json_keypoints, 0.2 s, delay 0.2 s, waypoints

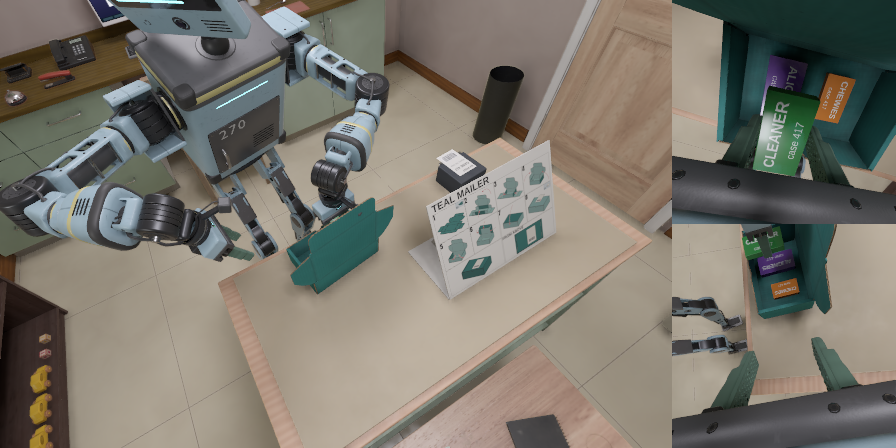R 488 -266 292, 5 45 -89, 99 -10 0, 61. L 507 1 127, 0 1 -100, -10 -100 -1, 49. Base. Camera 995 -343 917, -50 35 -79, 67 74 -10
{"right": {"points": [481.9, -320.2, 399.0, 447.6, -261.6, 292.1, 528.0, -269.9, 292.3]}, "left": {"points": [507.2, -0.1, 247.1, 503.4, -33.6, 126.9, 510.1, 34.9, 127.3]}, "base": [0.0, 0.0, 0.000]}

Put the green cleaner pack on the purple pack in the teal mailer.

{"right": {"points": [481.7, -320.1, 398.7, 447.5, -261.2, 291.9, 527.9, -269.9, 292.1]}, "left": {"points": [518.6, 3.8, 224.3, 514.9, -27.8, 104.0, 521.5, 37.9, 104.6]}}
